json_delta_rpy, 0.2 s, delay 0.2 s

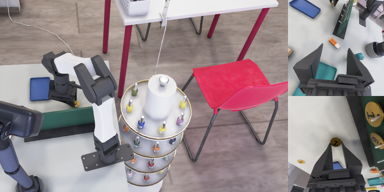R 328 -234 826, 1 0 -100, -91 41 -1, 31. L 276 101 901, -5 -83 -56, -98 -6 18, 75. Camera -519 -63 2046, 52 -30 -80, -35 -93 13

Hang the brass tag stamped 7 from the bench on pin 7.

{"right": {"position": {"x": -3.5, "y": 14.4, "z": 11.9}, "rotation": {"roll": -0.7, "pitch": 1.1, "yaw": -11.4}, "grip": 0.33}}
